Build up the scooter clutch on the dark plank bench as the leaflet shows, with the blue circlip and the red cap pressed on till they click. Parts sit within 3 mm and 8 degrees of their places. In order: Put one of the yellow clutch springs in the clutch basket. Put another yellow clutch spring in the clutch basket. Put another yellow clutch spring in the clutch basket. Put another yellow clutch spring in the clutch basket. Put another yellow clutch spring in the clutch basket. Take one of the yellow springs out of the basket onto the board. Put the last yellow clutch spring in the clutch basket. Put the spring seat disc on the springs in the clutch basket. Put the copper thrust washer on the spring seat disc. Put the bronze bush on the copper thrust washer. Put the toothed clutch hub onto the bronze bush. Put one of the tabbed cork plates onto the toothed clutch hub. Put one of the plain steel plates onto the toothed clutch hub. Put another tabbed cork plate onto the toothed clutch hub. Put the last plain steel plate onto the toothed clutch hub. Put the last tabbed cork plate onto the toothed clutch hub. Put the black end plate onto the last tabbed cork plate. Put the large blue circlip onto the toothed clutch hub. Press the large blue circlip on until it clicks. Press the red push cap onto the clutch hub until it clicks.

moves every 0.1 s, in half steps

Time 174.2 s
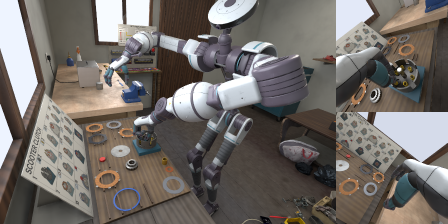C526 R428590531500600500415500447086t522505653i530611655m506612654e481530657 L477637452496600506594505466000t522455653i524429655m509446593e576528369

hold
hold
Lt499501500
hold
L499500498
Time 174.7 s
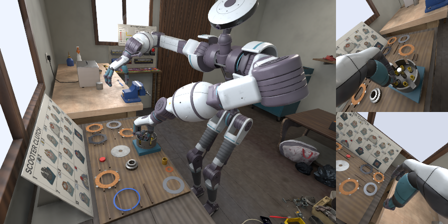C526 R428590531500600500415500447086t522505653i530611655m506612654e481530657 L477637452497600506594505466000t522454653i524429655m509446593e576528369

L499498498502500499500
L500498496506500498500t499501500
L504498492509500496500e511494496
L504498492507500497500e511498496
Lt501499500e506500498
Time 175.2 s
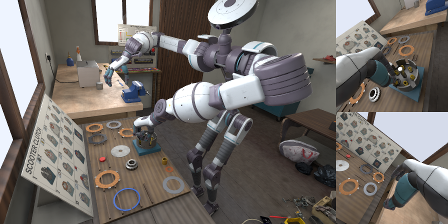C526 R427590531500600500415500447086t522505653i530611655m506612654e481530657 L478636451498599511594505466000t521455653i524429655m509446593e577527368

hold
hold
L500496504496498501500
L502492506493494503500
L508492510485486506500
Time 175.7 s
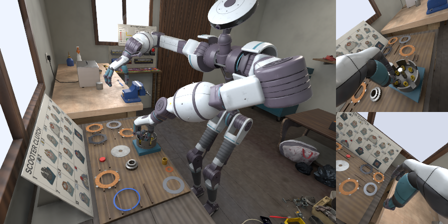C526 R427590531500600500415500447086t522505653i530611655m506612654e481530657 L478636451497600507595505468000t522454653i524429655m509446593e578529368

L512494510479478508500
L513496512475472507500
L513498512475470507500
L511506511473470508500
L509516507471472507500e439528525
